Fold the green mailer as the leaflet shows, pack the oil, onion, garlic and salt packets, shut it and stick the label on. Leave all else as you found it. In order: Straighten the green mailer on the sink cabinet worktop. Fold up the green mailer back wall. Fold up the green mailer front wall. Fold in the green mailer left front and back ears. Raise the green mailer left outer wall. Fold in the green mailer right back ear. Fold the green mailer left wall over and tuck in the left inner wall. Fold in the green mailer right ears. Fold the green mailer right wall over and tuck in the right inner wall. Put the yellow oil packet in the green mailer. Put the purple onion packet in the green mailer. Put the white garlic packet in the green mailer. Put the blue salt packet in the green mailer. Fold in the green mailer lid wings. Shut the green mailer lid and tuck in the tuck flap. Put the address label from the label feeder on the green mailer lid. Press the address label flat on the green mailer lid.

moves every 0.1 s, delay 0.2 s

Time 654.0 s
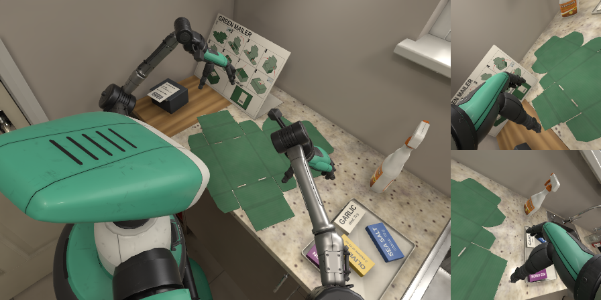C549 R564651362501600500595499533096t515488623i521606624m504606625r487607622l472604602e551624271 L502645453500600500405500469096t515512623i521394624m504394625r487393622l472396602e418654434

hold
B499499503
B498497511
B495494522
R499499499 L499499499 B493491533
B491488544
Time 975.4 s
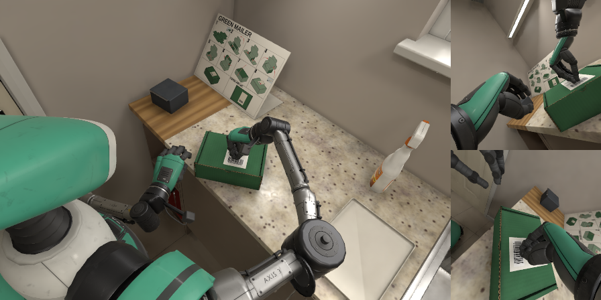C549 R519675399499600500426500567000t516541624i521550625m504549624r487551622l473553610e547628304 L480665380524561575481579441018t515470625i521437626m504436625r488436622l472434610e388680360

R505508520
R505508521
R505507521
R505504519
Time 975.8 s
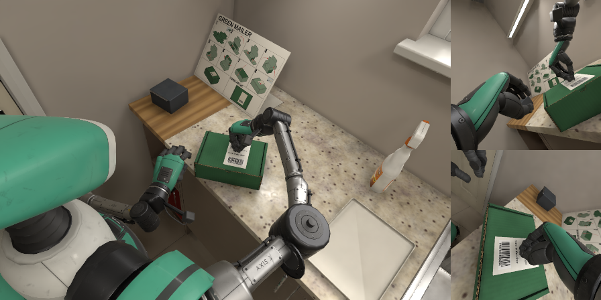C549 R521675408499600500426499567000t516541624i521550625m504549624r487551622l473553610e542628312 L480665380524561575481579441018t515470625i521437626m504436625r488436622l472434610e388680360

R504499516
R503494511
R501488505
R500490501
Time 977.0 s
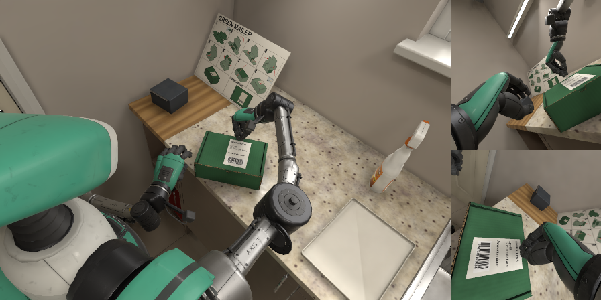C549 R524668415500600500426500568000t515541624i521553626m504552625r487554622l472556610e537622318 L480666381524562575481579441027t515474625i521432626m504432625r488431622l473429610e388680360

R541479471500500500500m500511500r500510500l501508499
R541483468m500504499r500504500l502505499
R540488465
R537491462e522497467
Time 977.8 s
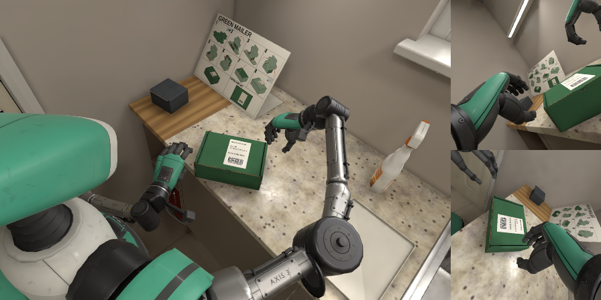C549 R553653388500600501426500568037t515521624i522572625m504573625r487574622l473575609e554619293 L480665381524562575481579441051t515486625i521420626m504420625r488419622l473417610e387680360

hold
R499500501
hold
hold
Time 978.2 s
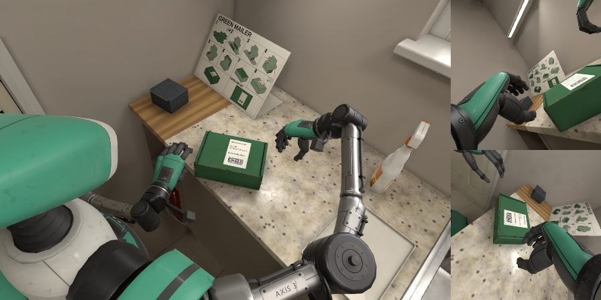C549 R557653384500600501426500567037t515520624i522572625m504573625r487574622l473576609e555619291 L480665381524562575481579441051t515486625i521420626m504420625r488419622l473417610e388680360

L500499498
L499499497
R500499500 L499499498
hold
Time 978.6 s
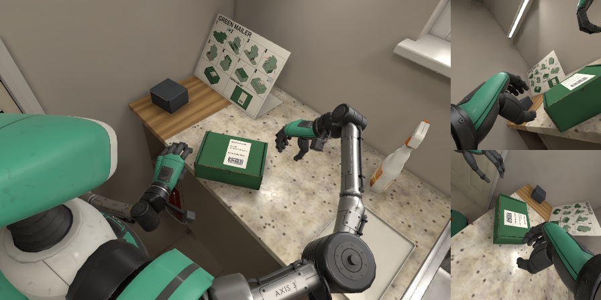C549 R557653384500600500426500568037t515520624i522572625m504573625r487574622l473576609e555619291 L480665380524562575481579441051t515486625i521420626m504420625r488419622l473417610e388680360

hold
hold
hold
hold
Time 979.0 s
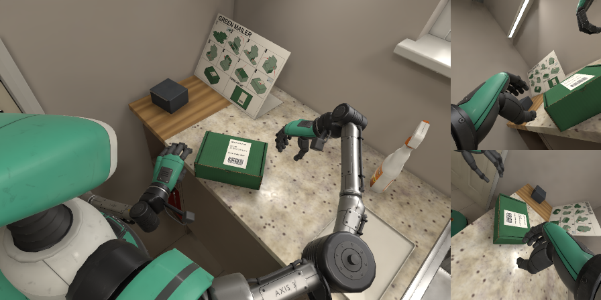C549 R557653384500600500426500567037t515520624i522572625m504573625r487574622l473576609e555619291 L480665380524562575481579441051t515486625i521420626m504420625r488419622l473417610e388680360

hold
hold
hold
hold
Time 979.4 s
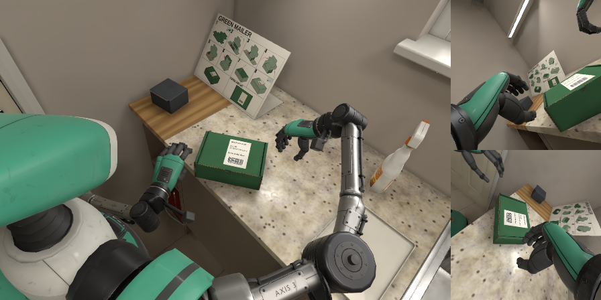C549 R557653384500600500426500568037t515520624i522572625m504573625r487574622l473576609e555619291 L480665380524562575481579441051t515486625i521420626m504420625r488419622l473417610e388680360

hold
hold
hold
hold
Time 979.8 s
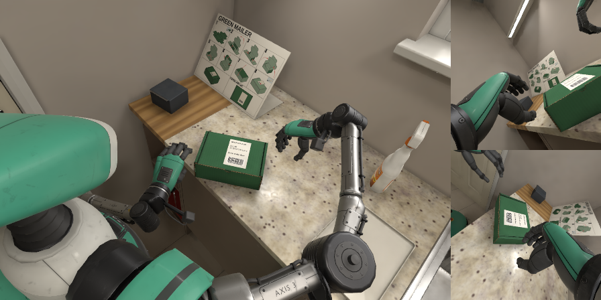C549 R557653384500600500426500568037t515520624i522572625m504573625r487574622l473576609e555619291 L480665380524562575481579441051t515486625i521420626m504420625r488419622l473417610e388680360

done
